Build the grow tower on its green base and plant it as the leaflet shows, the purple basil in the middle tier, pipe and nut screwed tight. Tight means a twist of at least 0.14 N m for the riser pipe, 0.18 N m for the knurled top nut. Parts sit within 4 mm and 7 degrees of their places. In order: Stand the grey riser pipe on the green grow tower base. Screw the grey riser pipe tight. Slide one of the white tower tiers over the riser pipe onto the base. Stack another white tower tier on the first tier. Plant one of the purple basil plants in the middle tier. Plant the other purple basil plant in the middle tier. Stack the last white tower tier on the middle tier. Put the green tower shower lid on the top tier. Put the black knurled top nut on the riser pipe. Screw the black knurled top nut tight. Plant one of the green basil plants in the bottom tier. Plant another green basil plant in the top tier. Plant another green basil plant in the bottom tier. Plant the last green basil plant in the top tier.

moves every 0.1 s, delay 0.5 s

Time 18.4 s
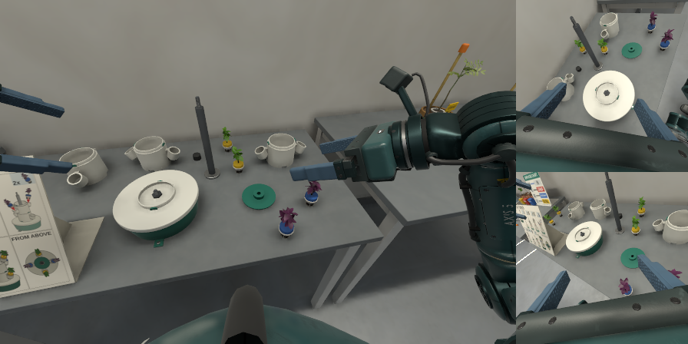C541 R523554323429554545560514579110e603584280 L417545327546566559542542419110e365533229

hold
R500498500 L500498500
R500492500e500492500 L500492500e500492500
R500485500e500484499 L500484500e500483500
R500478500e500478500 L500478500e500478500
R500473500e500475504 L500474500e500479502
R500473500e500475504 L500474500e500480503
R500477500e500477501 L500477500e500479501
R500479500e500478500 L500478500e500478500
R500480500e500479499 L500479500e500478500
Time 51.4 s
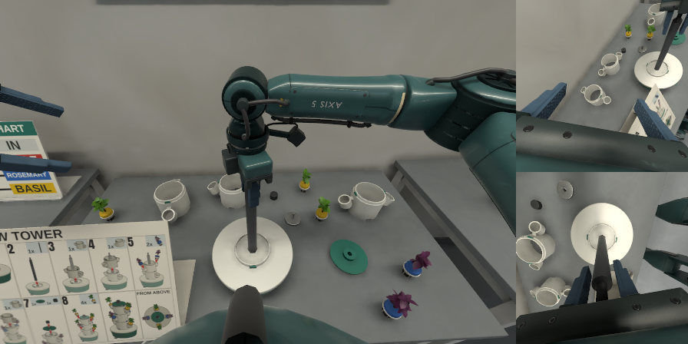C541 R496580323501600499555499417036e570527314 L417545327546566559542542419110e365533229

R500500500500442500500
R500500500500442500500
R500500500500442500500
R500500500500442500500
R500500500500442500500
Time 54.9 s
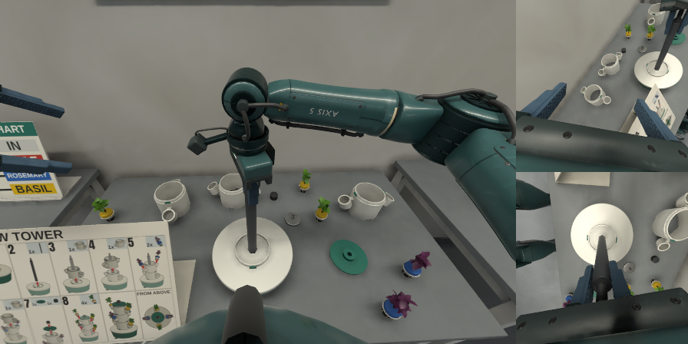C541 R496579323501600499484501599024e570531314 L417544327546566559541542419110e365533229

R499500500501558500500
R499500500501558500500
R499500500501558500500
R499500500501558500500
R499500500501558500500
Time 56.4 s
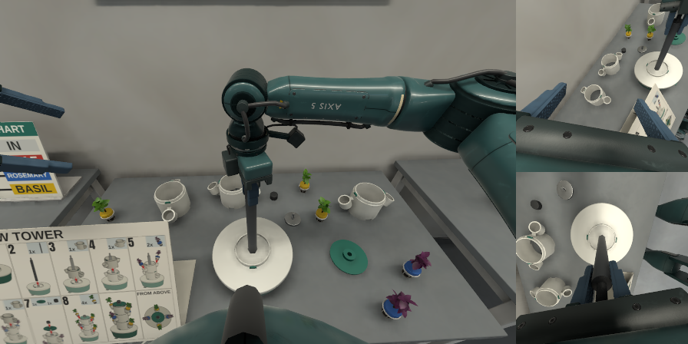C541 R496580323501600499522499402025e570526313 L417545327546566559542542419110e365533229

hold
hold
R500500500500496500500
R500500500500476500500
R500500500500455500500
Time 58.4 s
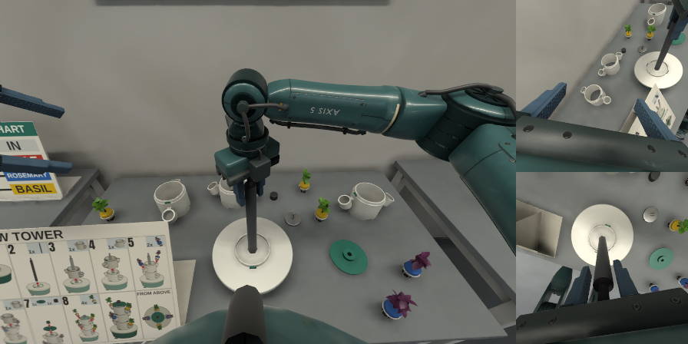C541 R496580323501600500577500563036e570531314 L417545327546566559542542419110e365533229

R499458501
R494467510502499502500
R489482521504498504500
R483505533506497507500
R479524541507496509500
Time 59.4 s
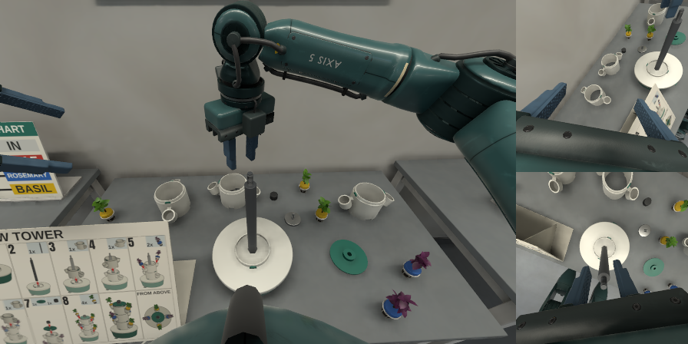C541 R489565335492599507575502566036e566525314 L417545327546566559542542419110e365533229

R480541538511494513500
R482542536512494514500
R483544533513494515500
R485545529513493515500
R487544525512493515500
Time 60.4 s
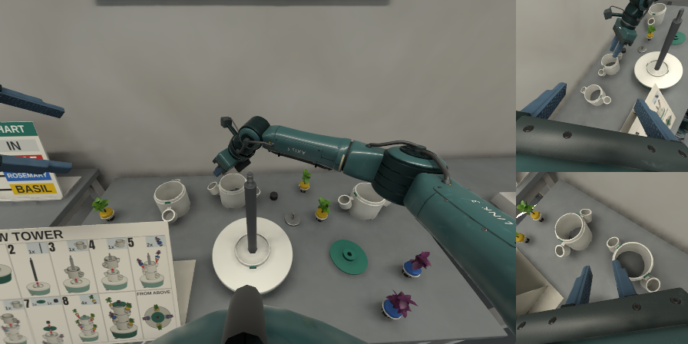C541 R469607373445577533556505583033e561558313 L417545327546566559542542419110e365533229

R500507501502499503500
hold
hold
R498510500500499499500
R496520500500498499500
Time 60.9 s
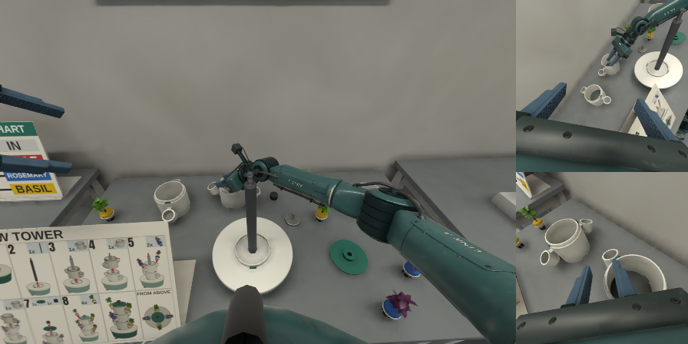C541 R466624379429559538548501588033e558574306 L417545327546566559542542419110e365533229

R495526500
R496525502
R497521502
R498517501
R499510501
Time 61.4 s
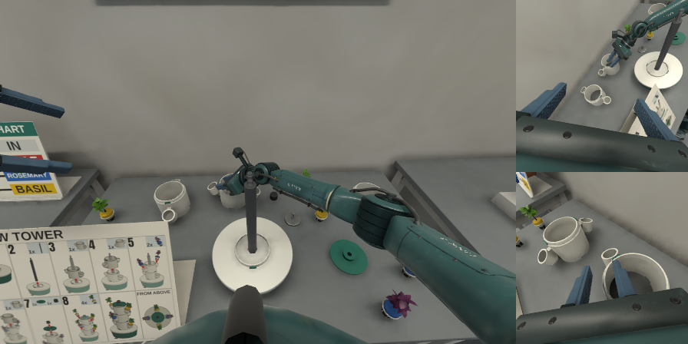C541 R465628379428558537546501589033e555576305 L417545327546566559542542419110e365533229

hold
hold
R500499500500500500467
hold
hold
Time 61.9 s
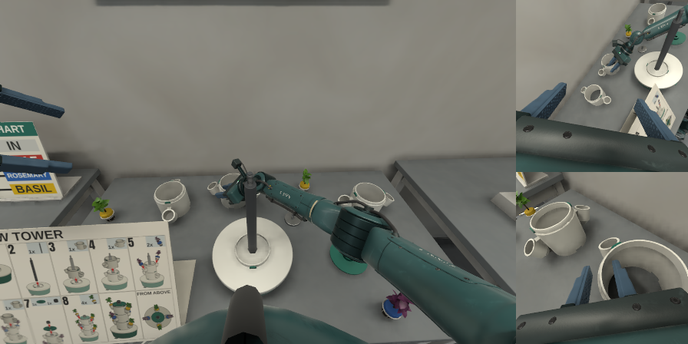C541 R464638379427558537546501589033e545580302 L417545327546566559542542419110e365533229

hold
hold
hold
hold
hold
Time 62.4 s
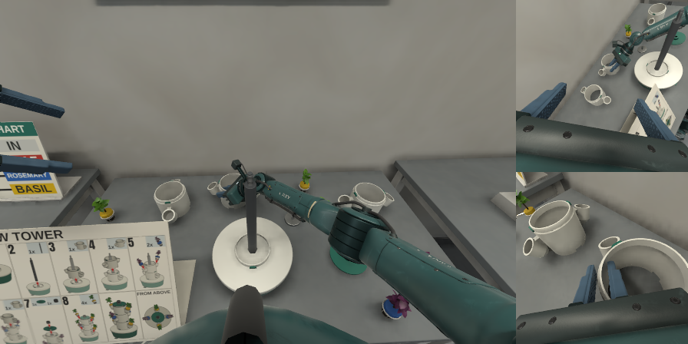C541 R463637379427558537546501589015e545580302 L417545327546566559542542419110e365533229

R500486501
R500470500
R500453499
R500447495
R500442493
R500442490
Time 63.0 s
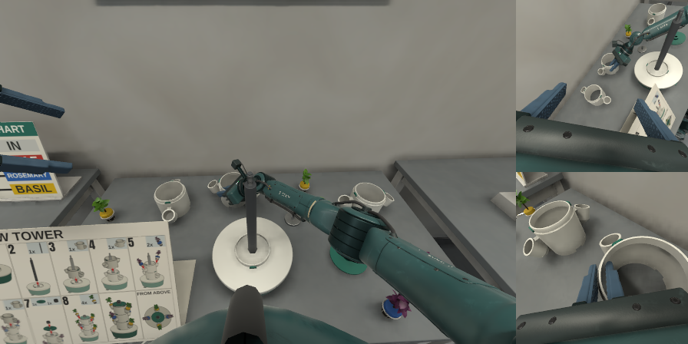C541 R464636379427558537546502589013e547579303 L417545327546566559542542419110e365533229

R500443489
R500443488
R500442488
R500442488500499501500
R500443487500498501500
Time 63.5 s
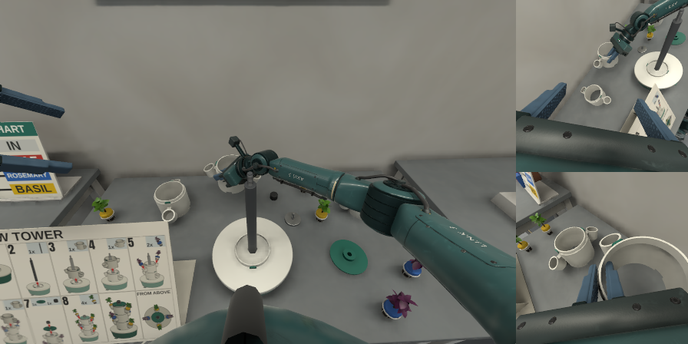C541 R464609377428558538547501588013e562566310 L417545327546566559542542419110e365533229

R500444485500496500500
R503448479500495500500e512471502
R507452471500494500500e518475499
R512461463500495500500
R515467456500495500500
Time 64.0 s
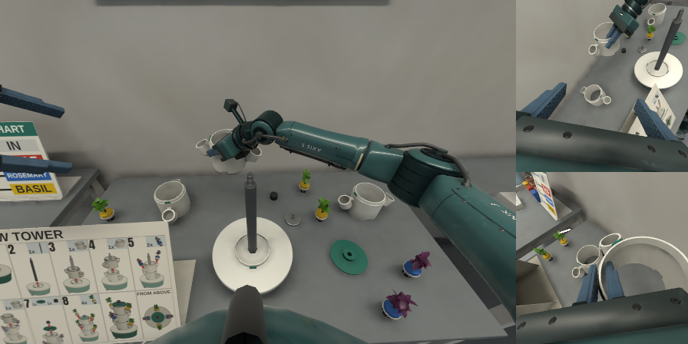C541 R465580371427558537546501589013e570552313 L417545327546566559542542419110e365533229

R518474452500496500500
R519476450499496500500
R519478450499496500500
R519480450500496500500
R520481449500497500500
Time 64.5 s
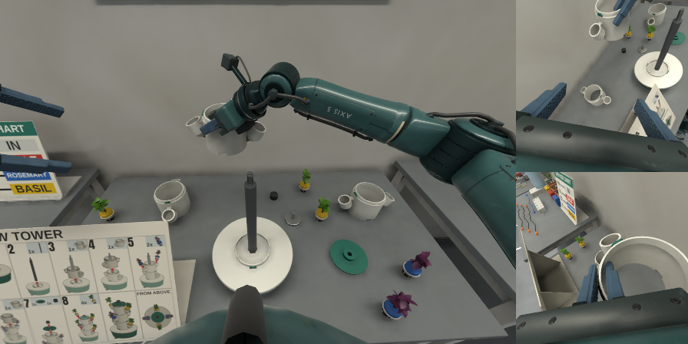C541 R469556355425558531538501592013e580540312 L417545327546566559542542419110e365533229

R520483449500497500500e524487486
R518497454500497500500
R514515462499497500500
R508536478
R503551492
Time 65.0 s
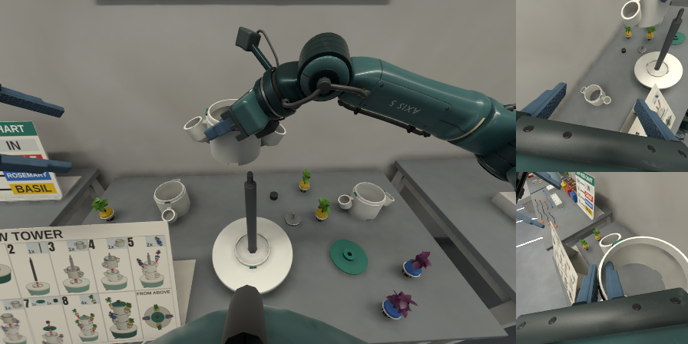C541 R480545329423558526533501594013e594535306 L417545327546566559541542419110e365533229

R500558499
R500558500e505531493
R501558499e503529492
R501558499
R501558499
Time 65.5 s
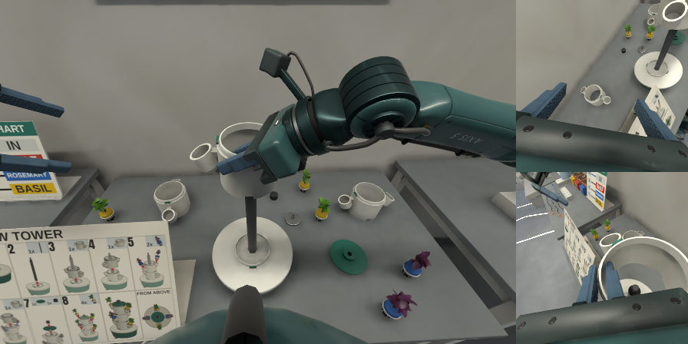C541 R486556313422558523530501595013e603540300 L417545327546566559542542419110e365533229

R500557499
R501557499e499529488
R500555499
R500548500
R501538499
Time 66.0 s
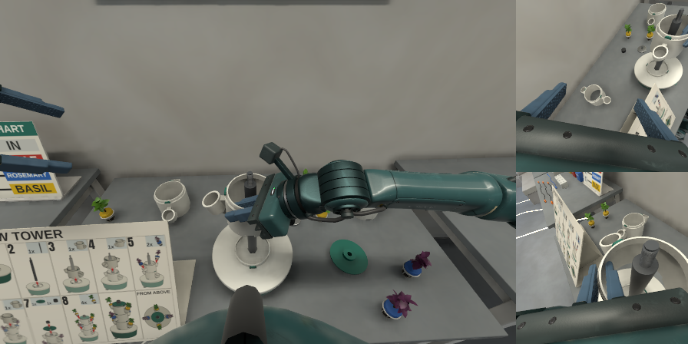C541 R486586313422558523530502595013e604558296 L417545327546566559542542419110e365533229

R501521500501500499500
hold
R500500500
hold
hold
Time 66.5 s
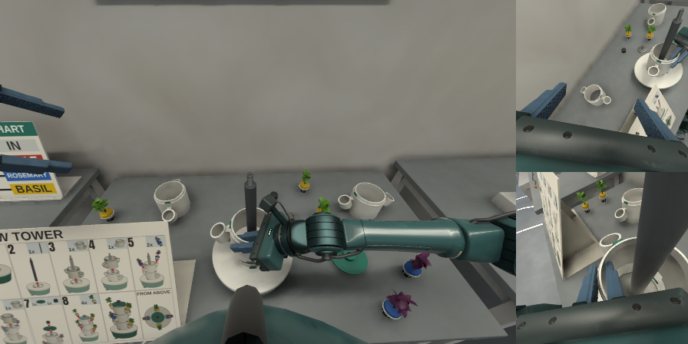C541 R486612313422558523530502595013e603572290 L417545327546566559542542419110e365533229

R501500502497498498500
R501502503495497496500
R500505502497497496500
R500508500499499498500
R500508499
R500507500
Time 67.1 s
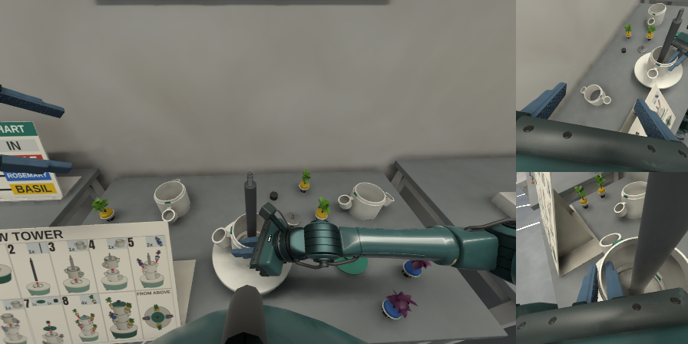C541 R486615313422558523530501596013e603572290 L417545327546566559542542419110e365533229

hold
hold
hold
R500500500500500500513
hold
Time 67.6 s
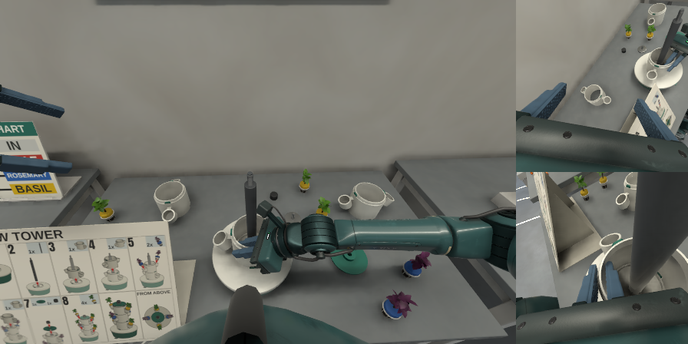C541 R486618313424562518527505596013e601570292 L417545327546566559542542419110e365533229

hold
hold
R500493500e501494503
R500481500e502487506
R501471499
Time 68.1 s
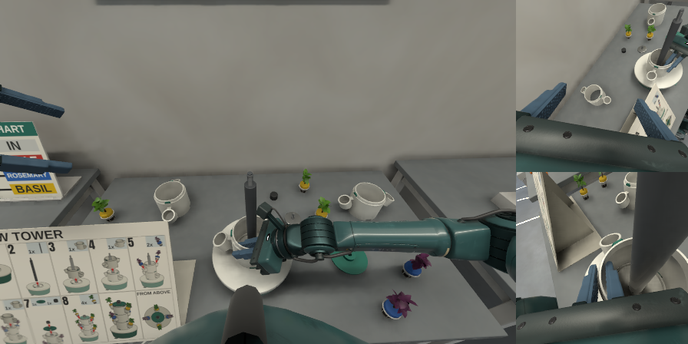C541 R486618313424562518527505596022e601571292 L417545327546566559542542419110e365533229

R502465497
R513472493500501500500
R530487486500502499500
R544500485500504499500
R551506491499505499500e540484460
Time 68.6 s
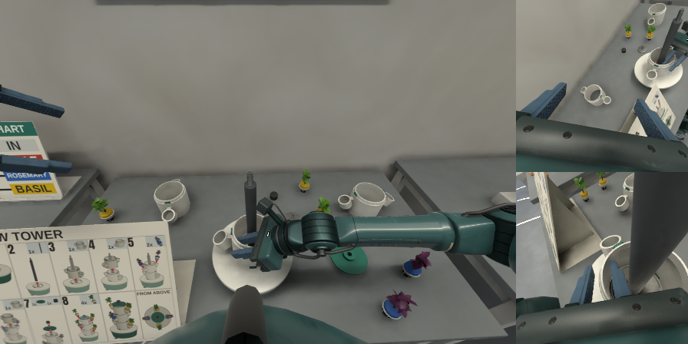C541 R486612313424562518527504596026e602566294 L417545327546566559542542419110e365533229

R553509500499506499508e538477459
R553510510500507499500e531474462
R553511517500507499500
R551510522499507498500
R550510527499507498500
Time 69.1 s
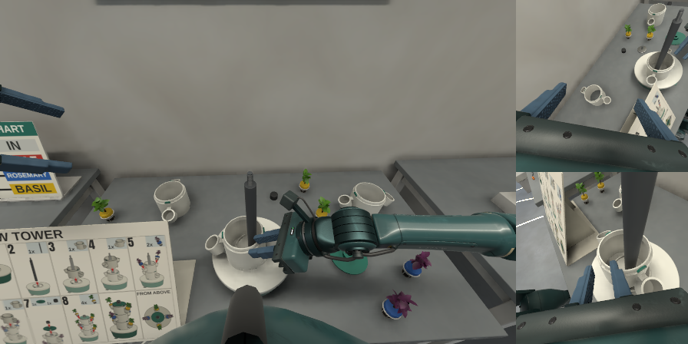C541 R503606308426564522532504595026e617559282 L417545327546566559542542419110e365533229

R549510530500507498500
R547511532500507498500
R545511534500507498500
R544510536500507498500
R544510536499507498500
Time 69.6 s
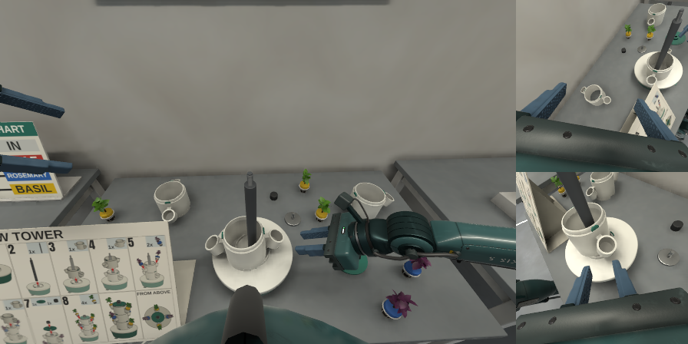C541 R530611317431566530543504590034e629548265 L417545327546566559542542419110e365533229

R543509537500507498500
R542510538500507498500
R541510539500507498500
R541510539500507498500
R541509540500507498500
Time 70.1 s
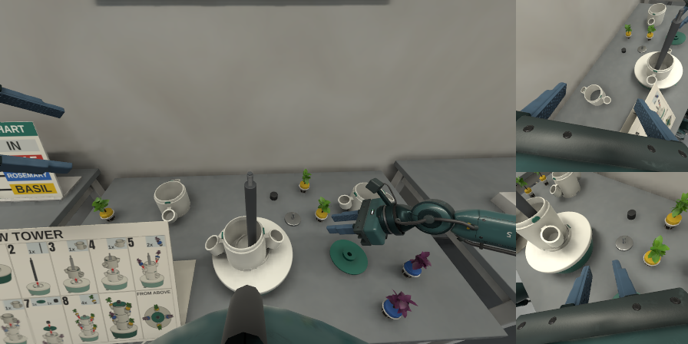C541 R553617334437568538554504584034e631546261 L417545327546566559542542419110e365533229

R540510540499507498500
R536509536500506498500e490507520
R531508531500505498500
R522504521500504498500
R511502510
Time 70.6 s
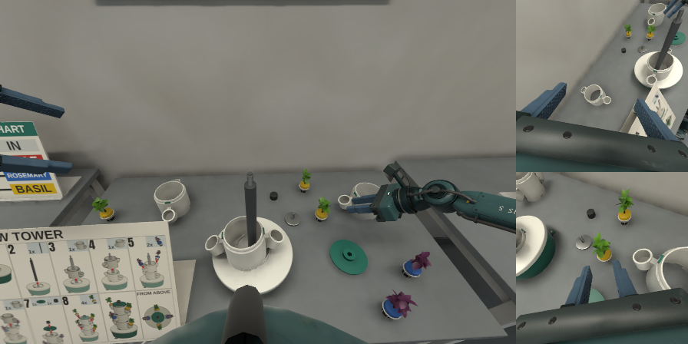C541 R575622355444570544564502577034e628550266 L417545327546566559542542419110e365533229

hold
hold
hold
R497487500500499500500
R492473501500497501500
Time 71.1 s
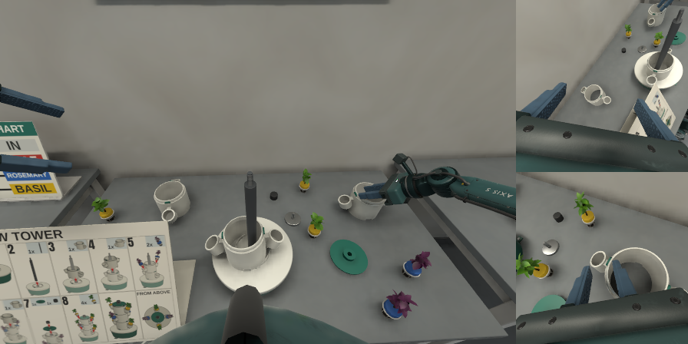C541 R588625368449571548569502572034e624553274 L417545327546566559542542419110e365533229

R479467504500491501500
R466470505499485501500
R459473506499482501500
R458477504499481501500
R457480501499481501500
R458482499499481501500
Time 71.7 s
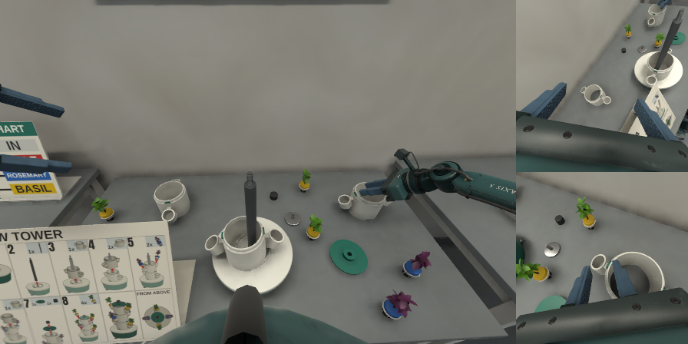C541 R586618369447571547567502574034e624550274 L417545327546566559542542419110e365533229

R458484497499481501500
R458486495499482501500
R459488493499482501500e480496522
R459489491499481501500
R459491489498481501500
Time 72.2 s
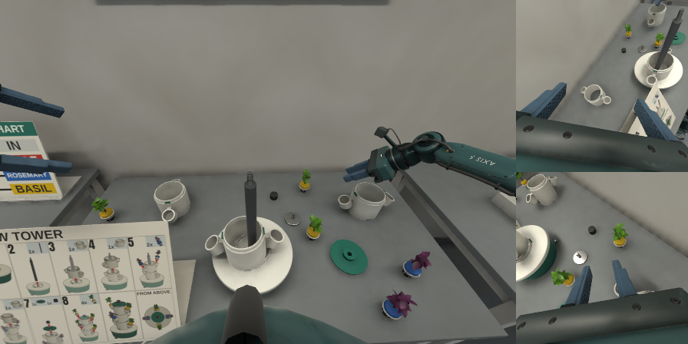C541 R565605370434571526540504592034e617549286 L417545327546566559542542419110e365533229

R458493487498481501500
R458495485499481501500
R459497484499482501500
R459499482499482501500
R459500480499481502500
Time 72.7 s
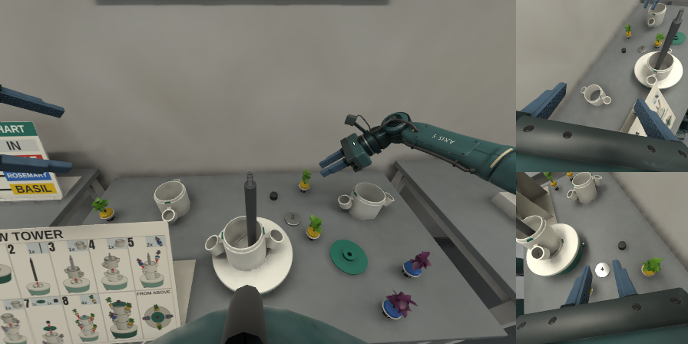C541 R543599367428569500507506600034e606549297 L417545327546566559542542419110e365533229

R459502478499481501500
R458503476499481501500
R458505474499482501500e468501513
R458507473499482501500
R459508471499482501500
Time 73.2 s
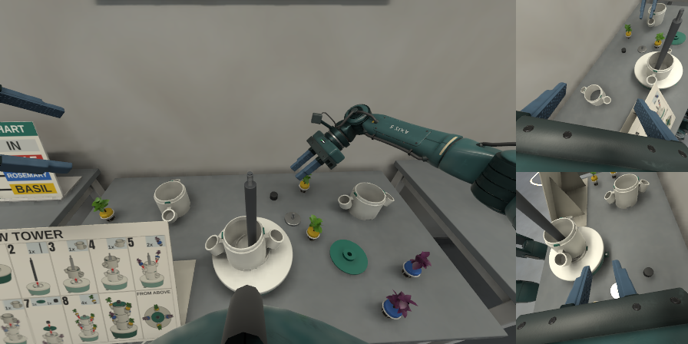C541 R522596358431568475473508596034e592550306 L417545327546566559542542419110e365533229

R458510469499481501500
R459511468499481501500
R460512468499482501500
R466512472499486501500
R473510477499489501500
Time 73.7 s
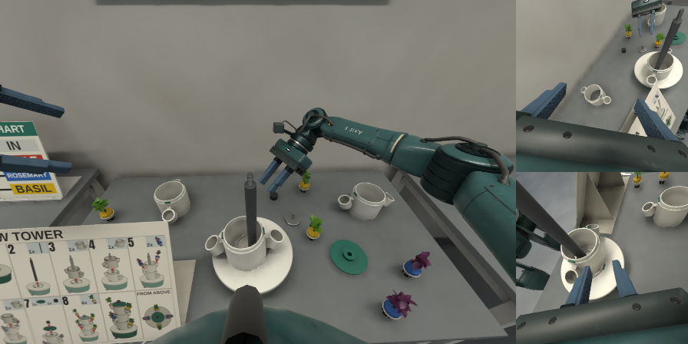C541 R500599345442565451442509581034e575552312 L417545327546566559542542419110e365533229

R485505487500494500500
R495502496500498500500
hold
hold
R499508495499499500500
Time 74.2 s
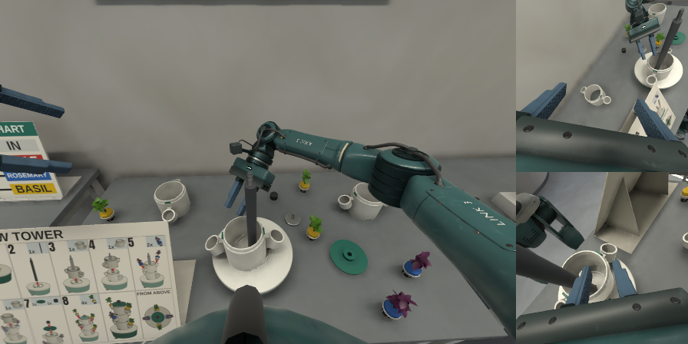C541 R481604329458563435420509560034e556556313 L417545327546566559542542419110e365533229

R498518491
R498525492499499501500
R500525496
R501522499
R501517499
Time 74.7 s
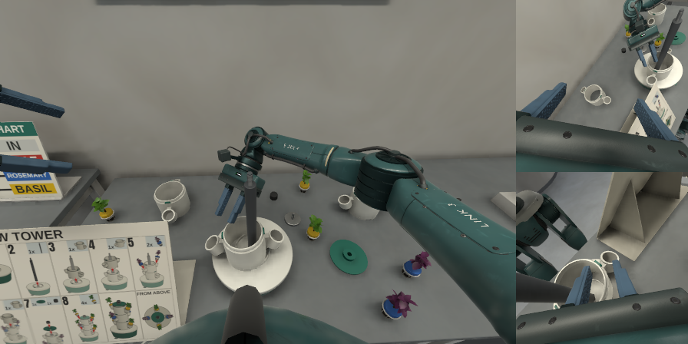C541 R478605327460563433418509557034e554557313 L417545327546566559542542419110e365533229

R501510500
hold
hold
R500500500500500500466
hold
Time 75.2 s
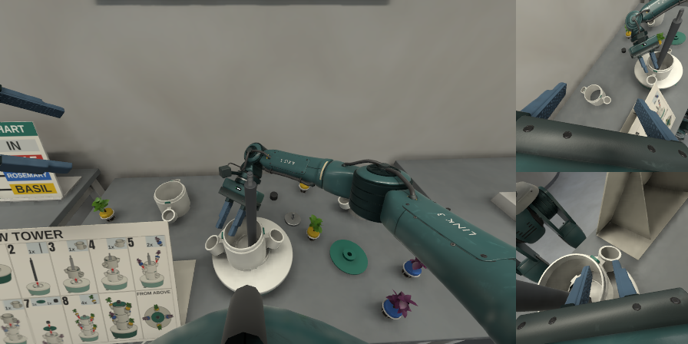C541 R478617324461561431417509556034e552563311 L417545327546566559542542419110e365533229

hold
hold
hold
hold
hold
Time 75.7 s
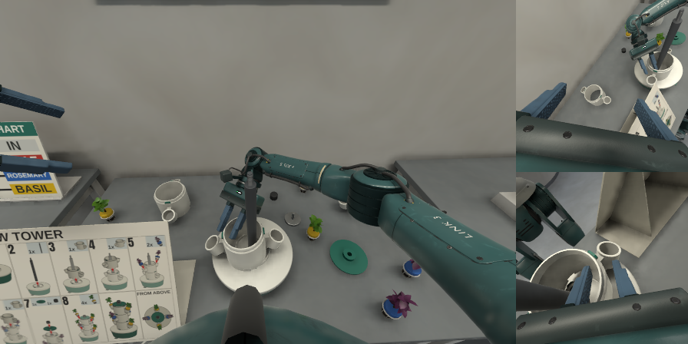C541 R478619324460561432417509556025e551564311 L417545327546566559542542419110e365533229

hold
R501494499
R502489499
R505488501501499501500
R509492503503501502500
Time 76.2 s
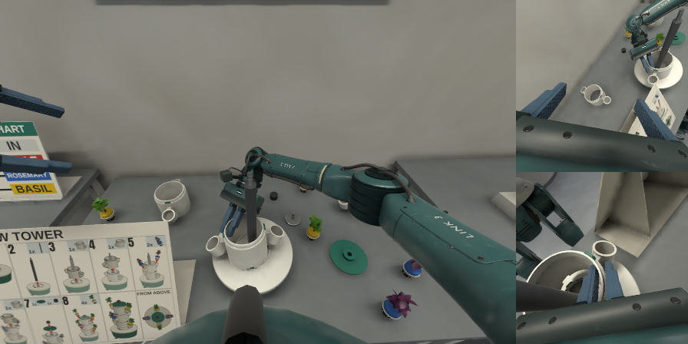C541 R478619324460562432418508557012e552564311 L417545327546566559542542419110e365533229

R512495504504502504500
R512497504504502504500
R508499502
hold
hold
hold
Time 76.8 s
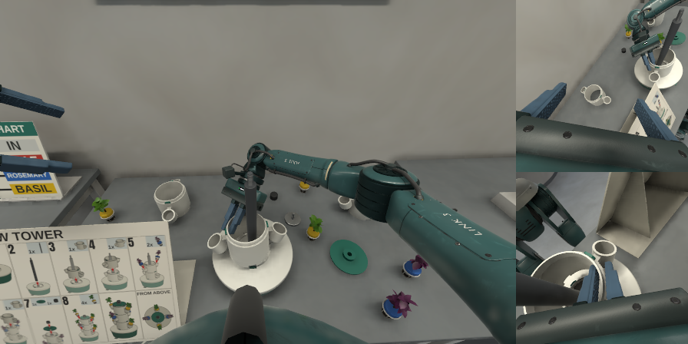C541 R480615325458563434418505557012e559562312 L417545327546566559542542419110e365533229

R499501501501503500500
R499503502503506500500
R499504502504507500500e515497499
R499504502504506500500
R499505501503504500500
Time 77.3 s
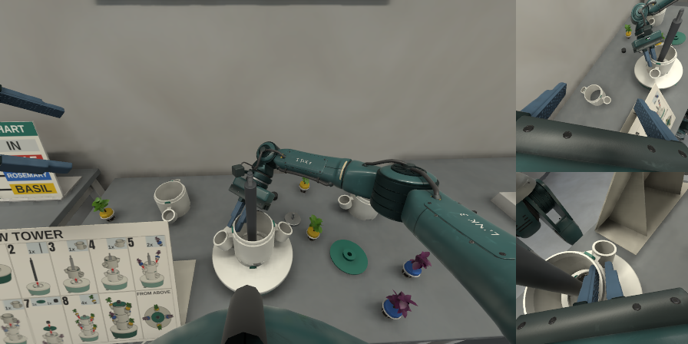C541 R483614325456563436418501558012e562562311 L417545327546566559542542419110e365533229

R500508500
R500508500
R500507500
R500504500
hold
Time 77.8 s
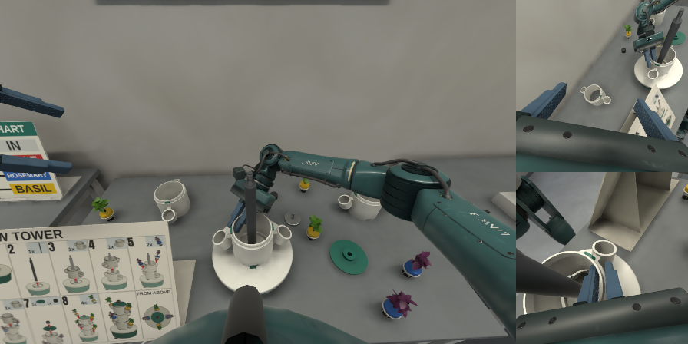C541 R482616326450567445424497565012e568561311 L417545327546566559542542419110e365533229

hold
R500501500500500500518
hold
R500501500
hold
